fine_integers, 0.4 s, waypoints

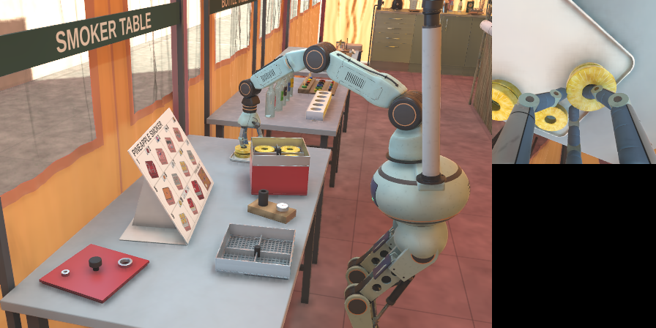R 589 -235 45, 1 -1 -100, 100 6 1, 26, tips 0 -20 146, 20 11 147, -19 10 147. Base. Camera 149 1821 785, 20 -91 -37, -97 -22 2
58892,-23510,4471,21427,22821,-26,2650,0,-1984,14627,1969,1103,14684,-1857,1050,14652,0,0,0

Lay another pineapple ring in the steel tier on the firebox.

56627,-18845,10132,21616,22666,-508,1123,0,-1661,14516,1318,810,14448,-1293,836,14454,16,-15,0
